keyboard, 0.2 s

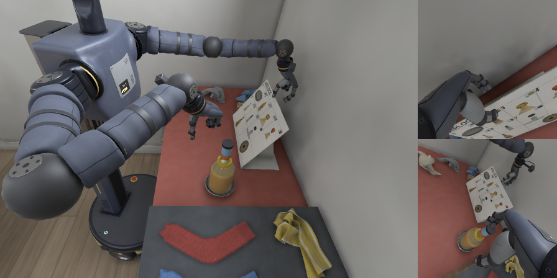R 18 457 525, 0 100 0, 67 0 74, 74, tips 15 2 124, 24 91 126, 7 91 126, -10 40 66, -21 39 59. L 382 525 871, -26 96 -1, -96 -26 -4, 47, tips 15 -15 124, 24 -78 125, 7 -77 125, -10 -40 66, -21 -39 60. Base. Camera 1572, 6 69 72, 100 -8 0

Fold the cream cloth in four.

L> a2 r14
